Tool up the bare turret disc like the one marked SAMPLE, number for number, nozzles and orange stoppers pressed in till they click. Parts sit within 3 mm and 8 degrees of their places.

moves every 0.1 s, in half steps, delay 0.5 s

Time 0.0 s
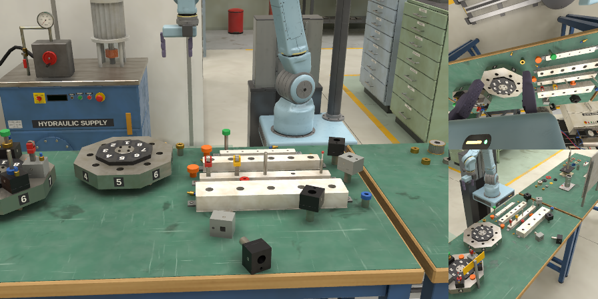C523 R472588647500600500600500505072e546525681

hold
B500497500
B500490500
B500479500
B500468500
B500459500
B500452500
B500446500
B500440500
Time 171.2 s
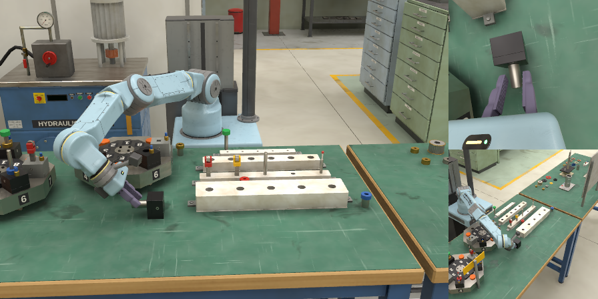C523 R447649520566575502504499400026e435602598

R500498500
hold
hold
B500501500
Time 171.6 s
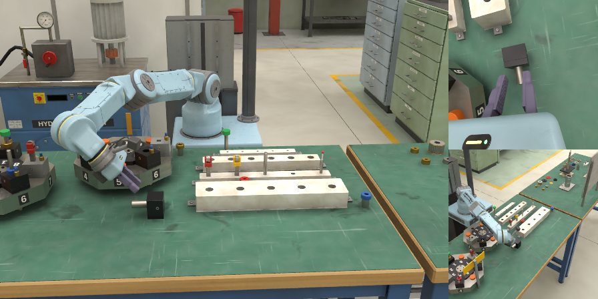C523 R447640520566575502505499400026e437600597

B500508500
B500522500
B500537500
B500548500
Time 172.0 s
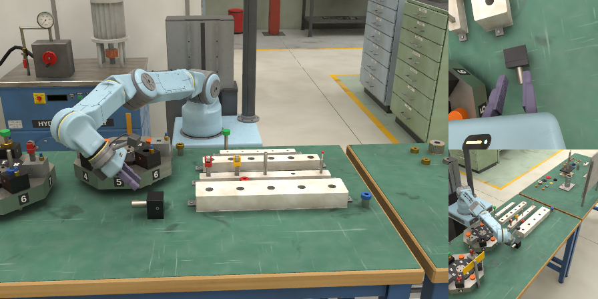C523 R447639520566575502505499400026e437600597

B500553500
B500552500
B500547500
B500537501
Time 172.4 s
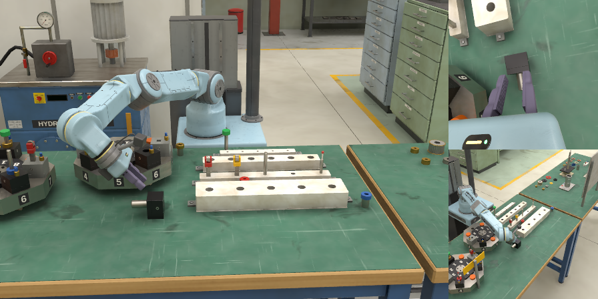C523 R455639520566575502505499400026e445600598

B500523501
hold
hold
hold
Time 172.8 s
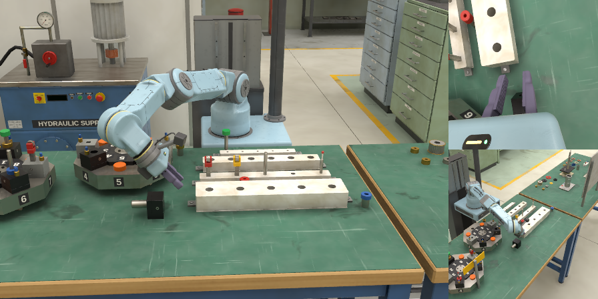C523 R479639521566575502505499400026e468600599

hold
hold
hold
R501482510
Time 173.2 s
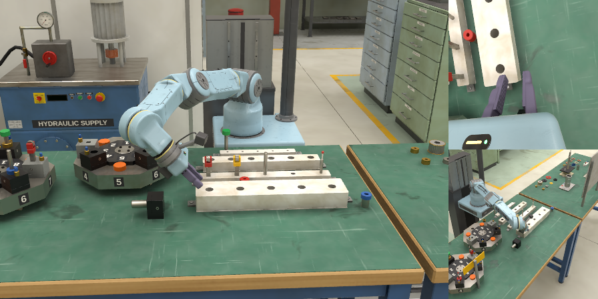C523 R485639521566575502505499400026e475600599

R504462523
R506436537
R510422543
R511404553
R510400557
